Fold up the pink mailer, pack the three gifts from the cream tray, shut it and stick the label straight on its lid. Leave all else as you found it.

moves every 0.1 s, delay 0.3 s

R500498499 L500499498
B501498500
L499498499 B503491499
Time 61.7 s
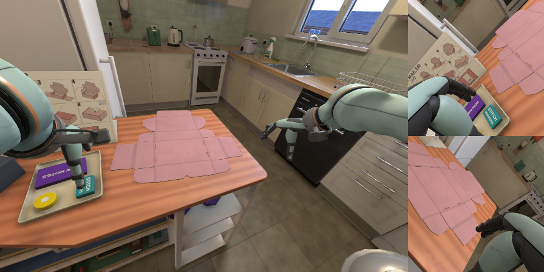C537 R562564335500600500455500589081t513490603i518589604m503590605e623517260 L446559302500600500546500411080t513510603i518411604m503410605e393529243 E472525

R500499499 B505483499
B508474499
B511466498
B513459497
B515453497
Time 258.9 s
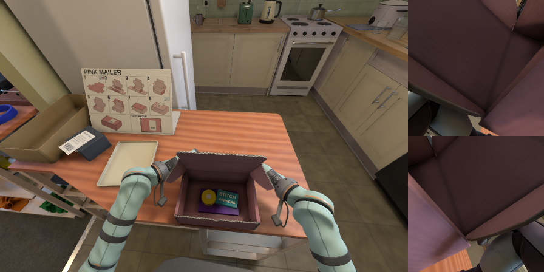C546 R542613321489576564441443557052t513507605i518572606m504572606e580621216 L486614330531576557427558464052t513493605i518428606m503428605e427622238 E509538

R507500501 L493500502
R513501503 L486501505
R513501502498501503500 L486501505497499498500
R510501501496502506500 L490501503494497495500
R505501500493503510500 L493501499491495492500
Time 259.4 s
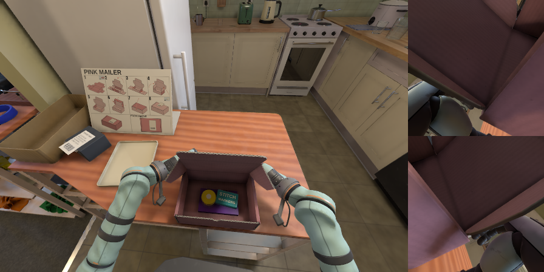C546 R545614322489576564441443557052t513507605i518572606m504572606e583620217 L483614332531576557427558464052t513493605i518428606m503428605e424621239 E509538

R502501498491504513500 L495501497488494490500
R501501497490505514500 L496501496487493489500
R500501498490505515500 L496501496487493488500e503501495
R500501498490505515500 L496501496487494488500e496499497
R500502498490505514500 L496501496487494489500e499500496
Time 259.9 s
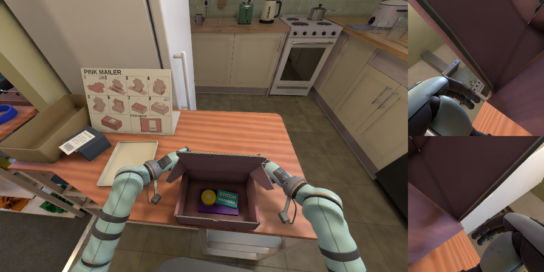C546 R547615322478580556455441567052t513507605i518572606m504572606e583620217 L479616332538579547438560449052t513493605i518428606m503428605e424621238 E509538

R500501498490505514500 L496501496487493489500
R500501497490504515500 L496502495486493489500e499500496
R500502497490504515500 L496502495486494489500e492498497
R501502498490505514500 L496501496487494489500e497499496
R501502498491505514500 L496501496487493488500
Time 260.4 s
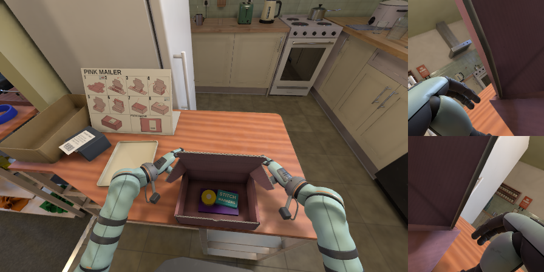C546 R547617321460581542478447582052t513507605i518572606m504572606e579621217 L477617329551580533460555427052t513493605i518428606m503428605e425622235 E509538

R500502497491504514500 L496502496487493489500
R499501498491504512500e500500500 L498502496489494490500e499500496
R497501498493503510500e506499500 L500501496491495492500e492499498
R495500498496502506500 L503500497494498495500
R493499499 L507499497
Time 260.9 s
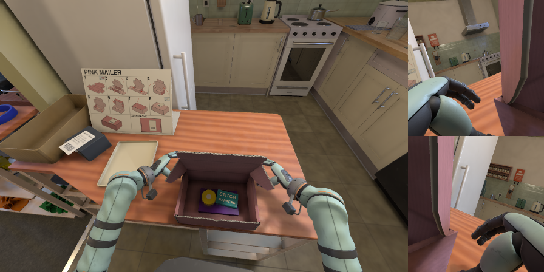C546 R546619319440574531500461592052t513507605i518572606m504572606e577622216 L476619327565573520483540410052t513493605i518428606m503428605e424622232 E509538

R491498499 L508499497500500500500e504501500
R491498499 L508498497e501500500
L505498498e499499501
R498499499 Le500500501
Rt503500500
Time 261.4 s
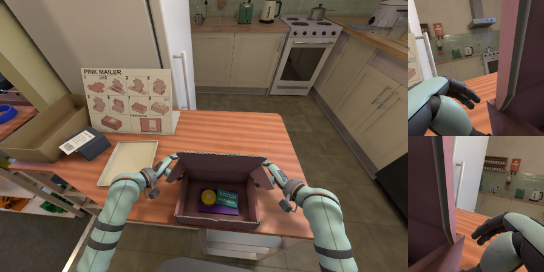C546 R543619319437572530504465593052t512507605i518572606m504572606e576622216 L479619325568571517486535408052t513493605i518428606m503428605e424621231 E509538

Lt503501500
R500499502t504500500 L502499502t504501500
R502499513t505500500 L505499514
R505499526501501500500 L508499528t505500500
R507499533 L509500535500501500500t505499500
R507499533500502500500t506501500 L509500535t506498500
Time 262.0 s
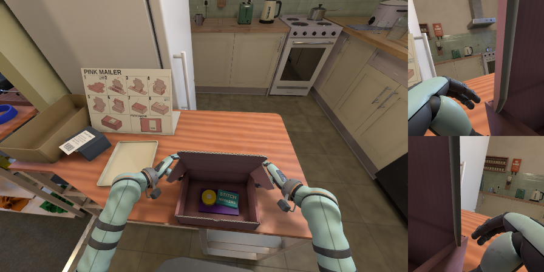C546 R543619320437572529503465594053t510506604i518572606m504572606e576622219 L480619327568571517486535408054t510494604i518428606m503428605e424622235 E509538

R507499532 L509498534
R507498531501502500500 L509498533501500500500
R507498531t506502501 L510498534501501500500t506498500e512493533
R507498532500502501500 L510498534
R507498533500502500500t507503501e496491530 L510498534t507498500
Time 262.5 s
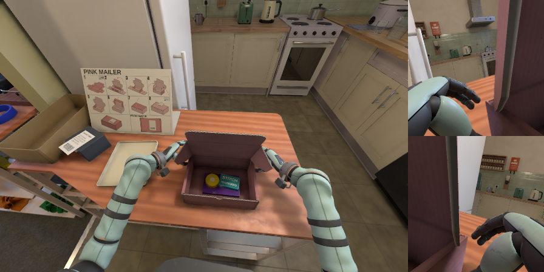C546 R547619337437572530505465594054t511505604i518572606m504572606e579619235 L484619345568571515484535408054t511495604i518428606m503428605e426619254 E509538

R507498532501502500500t507503500 L509498534500500500500t507497501
R506498532501502500500t507503500 L509497535
R506498530t507503500 L509497532501500499500t507497501
R503498518 L506498519t508497500
hold
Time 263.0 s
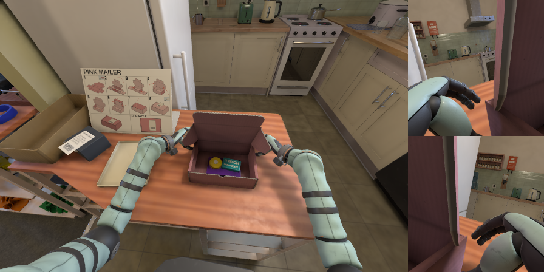C546 R551619353438572531506465593053t512506605i518572606m504572606e579615247 L488619362568572514482535408054t511494604i518428606m503428605e430615268 E509538

hold
Rt507502500 L502497498t508498500
R499498500
R499498500500501501500
R498498500
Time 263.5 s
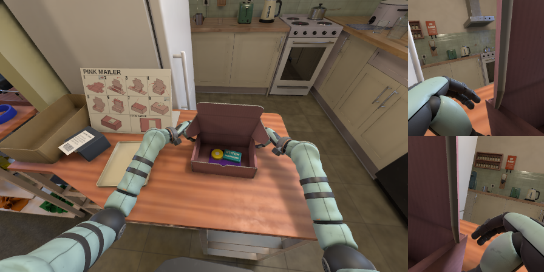C546 R553619361438572532507465593052t512507604i518572606m504572606e580611254 L490619371569571514481536408052t512493604i518428606m503428605e432611276 E509538

Lt509498501
R500497499t508503501 L499496499
R508494499 L492493502
R514490499502501500500 L487489503501500500500t508498500
R513487498504499500500t500500499 L487486501504502499500t500499500
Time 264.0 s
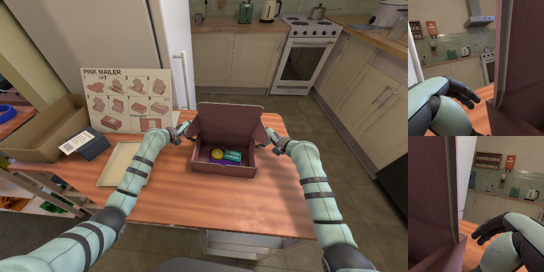C546 R553619362438572532507465593053t512506604i518572606m504572606e580611254 L490619371569571514481536408053t512494605i518428606m503428605e432611276 E509538

R509484495507496500500t495498500 L490483497508505498500t494501500
R504480492511494499500t494498500 L494479493511507497500t493502500
R500478490514492499500 L498476490514509496500
R498478490516491499500 L500476488515509496500e500502496
R497477490516491500500 L500476488515509496500e502502497
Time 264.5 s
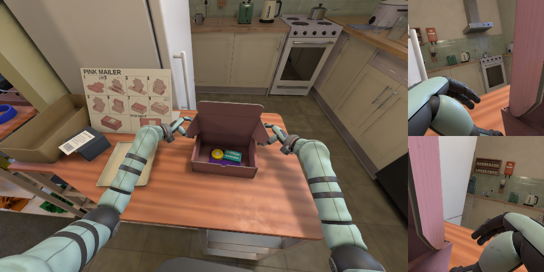C546 R558614361437570535505459591051t517508605i518572606m504572606e584610253 L485614372570569516479542412051t518492605i518428606m503428605e428610277 E509538

R497478490515491500500 L500475489516510495500e502501500
R498478490515491499500 L499476489516510495500e503500502
R497477491516491499500 L499475489515510496500
R497477490516491499500 L500475489515510496500
R497478490516491500500 L500476489516510496500
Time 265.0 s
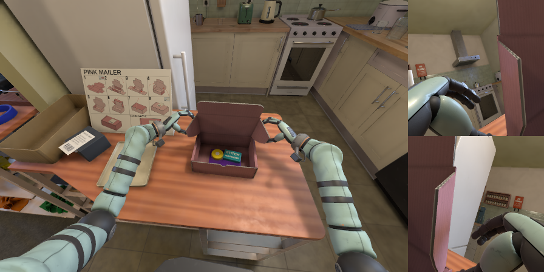C546 R557602356432560543490435576052t513507605i518572606m504572606e586611251 L485601367578559521469566432053t513493605i518428606m503428605e426610275 E509538

R497478490516491500500 L501476489515509496500
R497478491515491499500 L502479490512508497500
R497479491514492499500 L503484491508506498500
R495484492510494499500 L505489492503504500500
R494488493504496499500 L507494492500502502500
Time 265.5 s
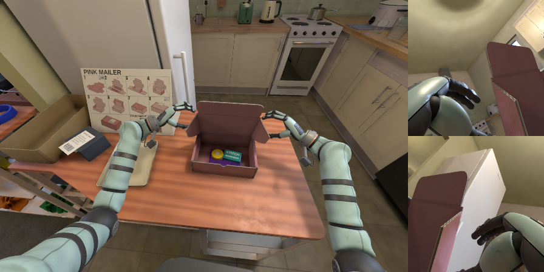C546 R556589351425546547477415547052t513507605i518572606m504572606e585610253 L485586360587545521464586463053t513493605i518428606m503428605e428609277 E509538

R493492494500498498500 L507496493498500502500
R492495495497500498500 L506498494496499502500
R491498496494501499500 L506499496495499503500
R491499497493501500500 L507499497494500503500
R492500498492501499500 L507499498493499502500t500500499
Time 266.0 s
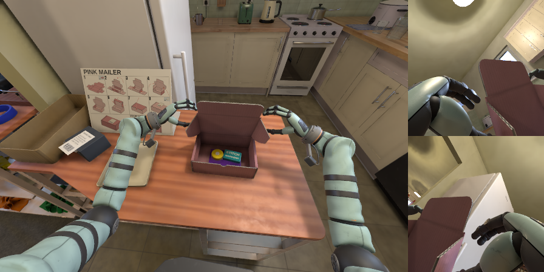C546 R553582348422543546472411535052t513507605i518572606m504572606e585609254 L488583357587546519462587468053t513493605i518428606m503428605e427609277 E509538

R493500499491502499500 L507500499493498502500
R493499500491502500500t500500499 L507500498494499502500
R493499501492502501500 L507499498495499501500
R492499501493501501500e498499503 L508499498495499501500
R492499500494501501500t501501500 L507499498t501498500
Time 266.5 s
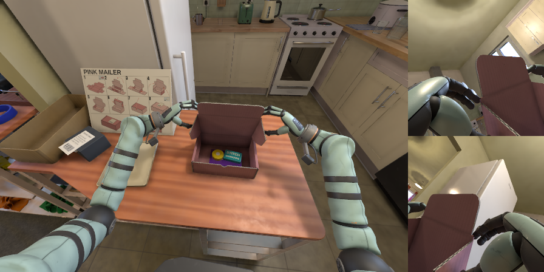C546 R549583347424550542471417548053t512507605i518572606m504572606e587609253 L491583356584552515458580457054t512494604i518428606m503428605e425608278 E509538

R492499500496501500500 L504498498499500500500
R493499500498500500500 L501498498
R496499499499500500500t503502501 Lt502497501
Lt503497501
hold
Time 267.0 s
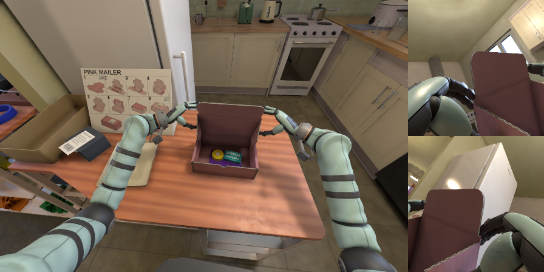C546 R544583348425555537473424559054t511505604i518572606m504572606e588608254 L495584355583554512457576451054t511495604i518428606m503428605e425608278 E509538

Rt503502500
Rt503502500 Lt503497500
R499499498502500500500 L501499497502500500500
R498501493509499499500t503502500 L500501493508501499500
R498503489514498497500 L499503490514503498500t503497500
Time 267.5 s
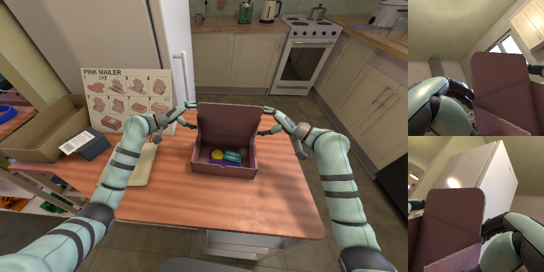C546 R544584347425555536473424560053t512506605i518572606m504572606e588608254 L494584355583554512457576451054t512494605i518428606m503428605e425608278 E509538

R497504488516497497500t503501500 L499504488517504498500
R497504488517497497500 L500504488517503498500
R497506487516498496500 L500506488516503499500
R497508486515498495500t502500500 L499509486516503500500
R496511485515498494500 L499511485516502500500
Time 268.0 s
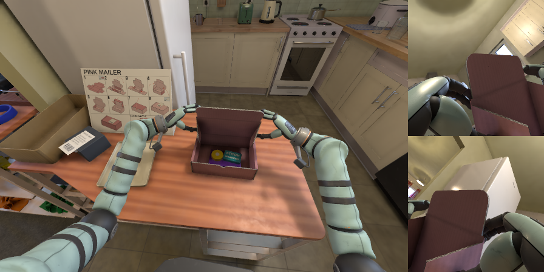C546 R543585344426550544468415542052t513508604i518572606m504572606e583613249 L494585352585550519457585470052t513492604i518428606m503428605e429612274 E509538

R496513485515498494500t501500500i500500499 L500513485516501501500t501500501
R496515487515499494500e493507488 L500515486516501502500e503507487
R496516488515499493500t500500501e499505488 L500516487516501502500e499505488
R495516488515499493500e502504488 L500516488516501502500t501500500e500505488
R496514490513500494500t499500500e502503489 L500514489514500501500e500504490
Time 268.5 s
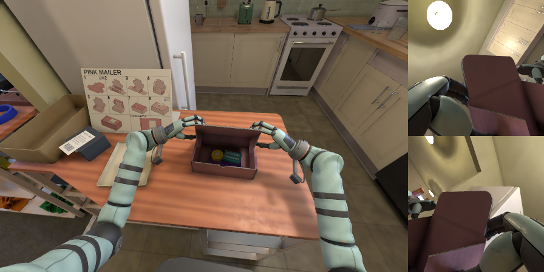C546 R542590337428544554459411518052t514507604i518572606m504572606e578616244 L494590345585544529456590495051t514492604i518428606m503428605e432615268 E509538

R498508494507500497500e501501494 L500508494508500500500e499502495
L500502498
Ri500500501 Lt501500500
Rt500501500
R499500499501501499500 L501500499501500501500
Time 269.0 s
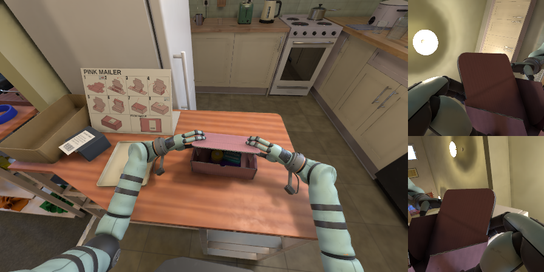C546 R540598333433538563449414498053t513506604i518572605m504572606e579618238 L493598341584537539453587518053t513493605i518428606m503428605e431618262 E509538

R499504497502503496500 L501504498502498504500
R499507496502505493500 L501507497504496506500
R499508496501505491500 L500508497504496507500t500500499
R498508496500504491500 L500507497503497508500
R499508498499503490500 L501507498502499510500
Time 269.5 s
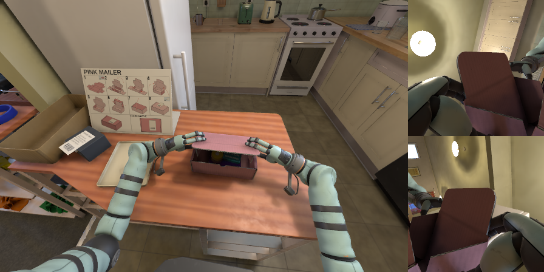C546 R540599332435539565447415498053t513506604i518573606m504572606e579619237 L493599340583539540450585519053t513494605i518428606m503428605e431618261 E509538

R499506499498501488500t501502501i500498500 L501506499502500512500t501499500
R498504499498499486500 L501505499503501514500
R497503499499498484500t501501500i500498499 L502504498504502516500
R496504499499497482500 L504503498505502517500
R495504499499497481500t502498500 L504503498506503517500
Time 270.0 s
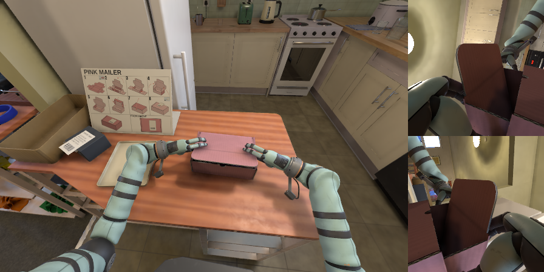C546 R540604331449553568430429503052t512508605i518573606m504572606e583618235 L493604340571552546434572522053t512493604i518428606m503428605e426617261 E509538

R496503499498498481500t503497500 L503503498505503518500
R496503500498498482500t503496500e511491515 L503504498504502518500t502504501i500501499e494491515
R496504500497498482500t503495500i501499501e508491516 L504504498504502518500e497492515
R496505500497499481500t504494500 L504504499504501519500t503506501
R497505501497499481500t504493500i501500501 L503505500504501519500
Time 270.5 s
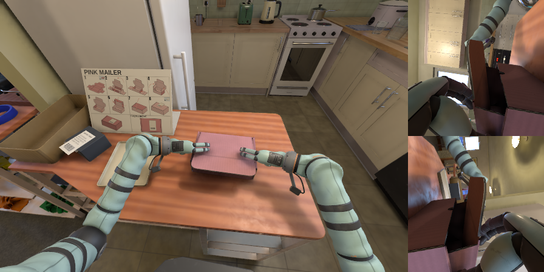C546 R539607331465567565411454501049t511510605i517571605m504572606e590614240 L494607339555567549417547530050t512490604i518428606m503428605e421613267 E509538

R497505501497499484500t505493500 L502505500503501516500t505506501
R499503500498500491500t505492500 L501503500501500509500t505507500i500499501
R500502500499500497500t506492500i501501500 L500501500500500502500t506508500
R500501500 Lt507509500
Lt507507500
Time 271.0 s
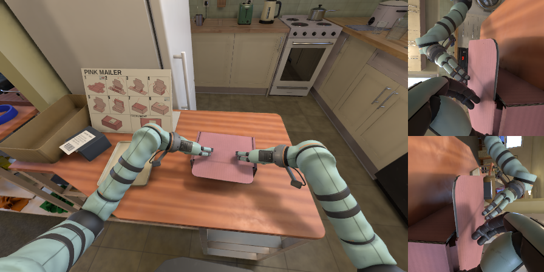C546 R538609331490578562401488500049t511509604i518571606m504572606e595608249 L496609339530578554407512534049t510490605i518429605m503428605e419607277 E509538

R499496496t500496500i501504500m500505500 Lt508506500
R500485488499503502500t497493500i501511500m500511500
R500478484499506504500t497489499i500516498m500516499
R496483489498510506500t497491499i499511498m500513499e495505494 Lt509502500
R491491496498514508500m500508500
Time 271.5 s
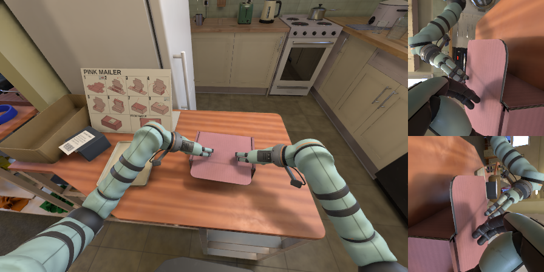C546 R538608330491579561401488501062t516500604i518575606m504574606e596607248 L495609339529579555407511534056t510496605i518428606m503428605e418607277 E509538

R489495499498516509500 Lt509501500
R488496499497516509500 Lt509500500
R488497499497516509500 Li500500499
R489496499497516509500 Lt509499500
R489496499497516509500e469513493
